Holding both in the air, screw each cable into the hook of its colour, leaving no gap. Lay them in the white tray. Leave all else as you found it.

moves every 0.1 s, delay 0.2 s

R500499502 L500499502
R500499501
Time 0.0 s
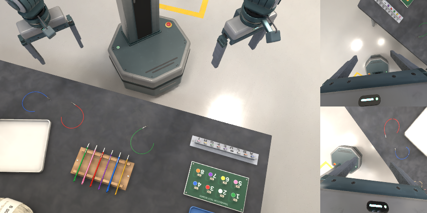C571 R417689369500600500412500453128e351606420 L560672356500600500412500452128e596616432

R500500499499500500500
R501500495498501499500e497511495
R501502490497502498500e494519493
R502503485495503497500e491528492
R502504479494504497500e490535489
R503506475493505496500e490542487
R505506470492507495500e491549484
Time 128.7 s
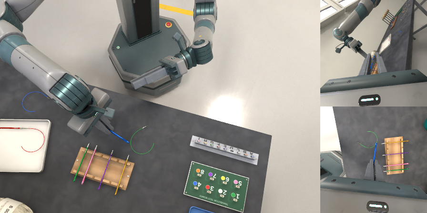C571 R459703306518598495456503410005e387645369 L479691339412500453468574559019e553729446

R496476543499448483500
R497481536498458485500
R498487525498471489500
R499491516499482493500
hold
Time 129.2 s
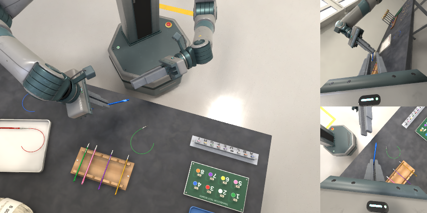C571 R458694324534593515533504406005e377646375 L479691339412500453468575559019e553728447

hold
hold
hold
hold
L496498499e500498495
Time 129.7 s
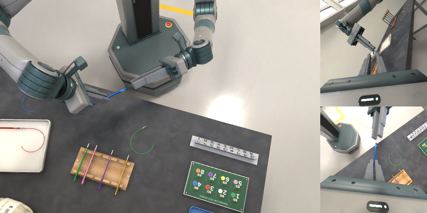C571 R457692327537591520547500412005e376647376 L479691339412500453468574559019e553728447

L490498496e502495492
L481498491e500490487
L472499487e499484483
L466499483e499479480
L464498482e500475478
L468499484e497478480
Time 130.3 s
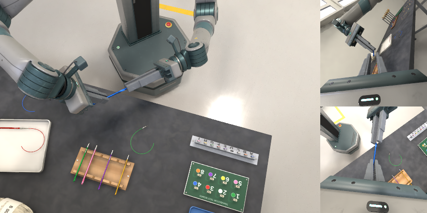C571 R457692327537591520547500412005e376648375 L473691336412500453468575559019e553726444

L475499487e497481483
L485499492e497488489
Le498492493
hold
L499498502500500500481
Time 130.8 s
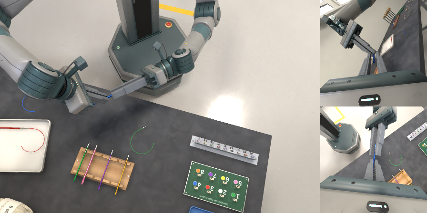C571 R457692327537591520547500412005e376648375 L462691330412500453468575559019e553718437

L500499502
hold
hold
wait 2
R500498502500500500523
hold
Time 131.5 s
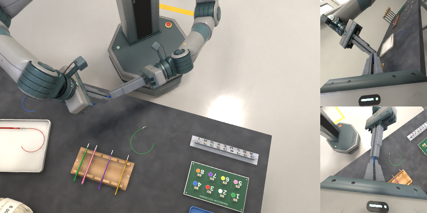C571 R457692327537591520547500412005e376648376 L462691330412500453469574559005e553718436

hold
hold
R498497500
R494494498
R488489496500501500500
R480484494501503501500e497492503
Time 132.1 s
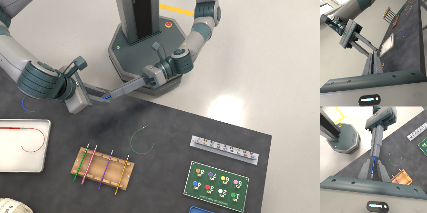C571 R457692327537591520547500412028e376648376 L462691330412500453469574559005e553718436

R472482494503509503500
R465484498506518506500
R460490503510531509500
R458498510514543513500
R460506513516554516500
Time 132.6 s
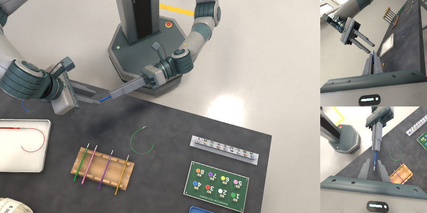C571 R449687325536591520540504408028e374645377 L462691330412500453469574559005e553718436

R463512515518561517500
R466516514518565518500
R468518514518568518500e481501519
R470519514517569517500
R470519514516570516500
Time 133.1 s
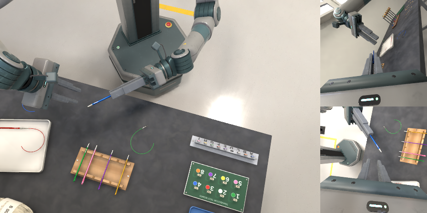C571 R433689329530594516469525408028e364646385 L462691330412500453469574559005e553718436

R470519514514570515500
R469520514513571515500
R469520513512571514500
R469519514511572514500
R470519514510572513500
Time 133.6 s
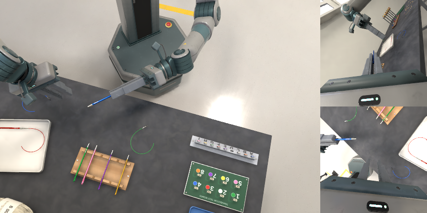C571 R421697334522597511405524480028e357647394 L462691330412500453469574559005e553718436

R470519514508572512500
R470519513507572511500
R470519513505572511500
R469518513504573510500
R469519514503573510500
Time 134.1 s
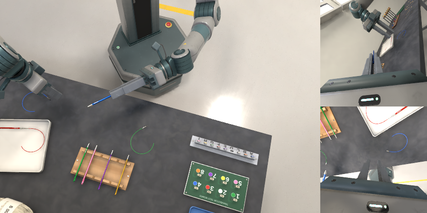C571 R409705339513599507429504571028e350649402 L462691330412500453469574559005e553718436

R470519513501571509500
R472519513500568508500e489505520 Le498499499
R476520511499559506500
R481520509499548504500
R486519507499534503500
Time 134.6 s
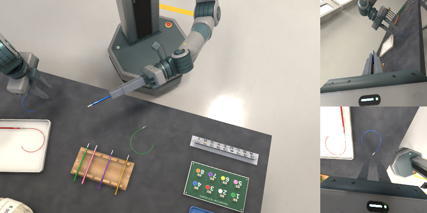C571 R397714343504600502519497598028e345650411 L462691330412500453469574559005e553718436

R492516505499520502500
R497511503499510501500
R499507502
hold
hold
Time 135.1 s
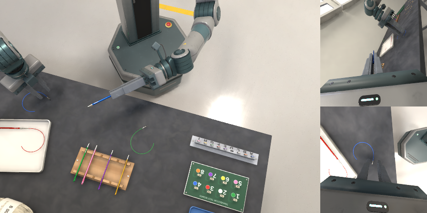C571 R391721345500600500561500579028e342651415 L462691330412500453469574559005e553718436

hold
hold
R501500500500500500486
R502503498500501500500
R503508497
R503512497
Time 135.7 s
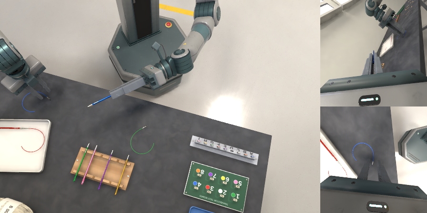C571 R391722345500600500562500579014e342652415 L462691330412500453469574559005e553718436

R502513498
R502512500
R501509501
R501505501
R501502501
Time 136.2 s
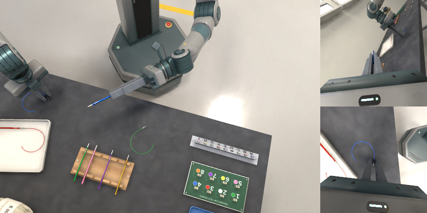C571 R392727344500600500563500578014e343652414 L462691330412500453469574559005e553718436

hold
hold
R501501501500500500487
hold
hold
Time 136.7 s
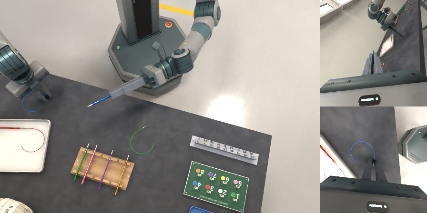C571 R392728344500600500563500578014e343652413 L462691330412500453469574559005e553718436

hold
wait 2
R501497501
R501492501
R505483498500497500500
R510474495500492500500
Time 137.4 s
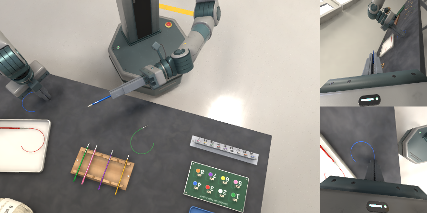C571 R392728344500600500563500578002e343652413 L462691330412500453469574559005e553718436

R520466488500484500500
R530461481500477500500
R541460473500468500500
R549459468500462501500
R554459465500457501500
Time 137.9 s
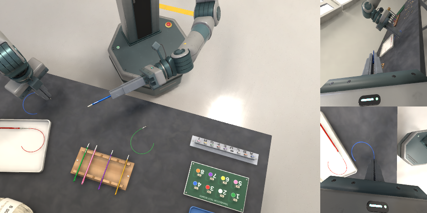C571 R397718340500600500551500586002e346651409 L462691330412500453469574559005e553718436

R557459464500455500500e545486447
R557460464500455500500e547484449
R556460465499456500500e549480453
R552464469499461500500e547482459
R547470475499467500500e542487466
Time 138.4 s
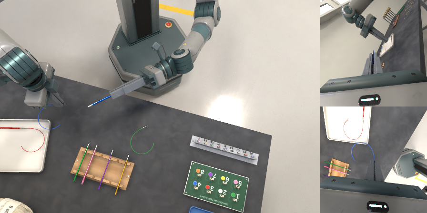C571 R417703326500600501497499600002e361647389 L462691330412500453468574559005e553718436

R537477484499476500500e533490475
R528485492499484500500
R518491498499491500500
R511495501
R505497502500498500500
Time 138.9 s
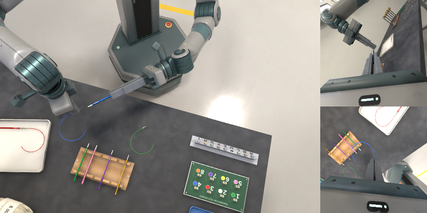C571 R434692317500600500456500590002e376641376 L462691330412500453469574559005e553718436

hold
R501499502
hold
hold
L498498500
L496498499
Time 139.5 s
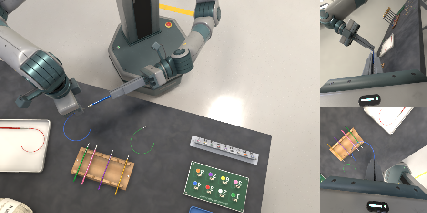C571 R437691317500600500452500588002e378641375 L462691330412500453469574559005e553718436

L494498499
L494499498e499494495
L495499499e503493494
L497499499e505492494
L498499500e503494496
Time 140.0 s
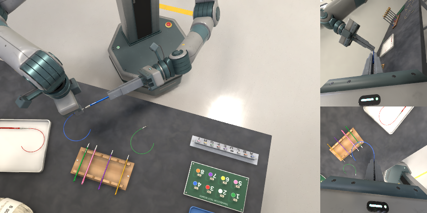C571 R437692317500600500452500588002e377641375 L460691329412500453468574559005e552717435

L499499500e500495497
Le498497498
hold
hold
L499498501481499490500
L499498501462499480500
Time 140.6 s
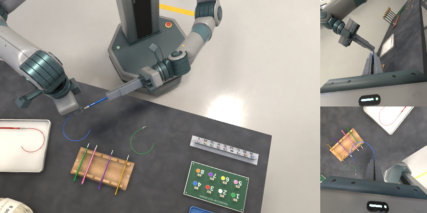C571 R437691316500600500453500588002e377641375 L459691328412500453469574559005e553715434

L499498501446499471500
L499498501440499468500
L500498501438499467500
L500498500437500466500
L500498500437500466500
